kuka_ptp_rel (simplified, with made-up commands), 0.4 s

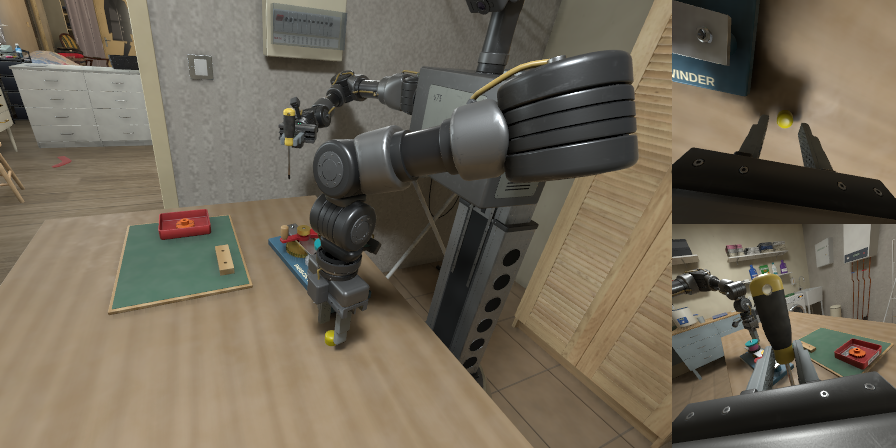R joints 83 78 -111 126 14 16 -108, 478 -233 216, 45 89 -4, 89 -45 -1, 26. L joints 105 38 -123 105 -64 6 -12, 511 307 36, 0 0 -100, -24 97 0, 42. Torso joints 705. Base. Camera 672 700 462, -32 -82 -47, -95 32 8

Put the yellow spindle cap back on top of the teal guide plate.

R: PTP_REL {A1 -0.01, A2 0.08, A3 -0.02, A4 0.05, A5 0.02, A6 0.04, A7 -0.04}
R: GRIP(0.0)
L: PTP_REL {A1 -1.81, A2 -0.17, A3 -0.19, A4 -0.77, A5 0.93, A6 -1.29, A7 -0.25}
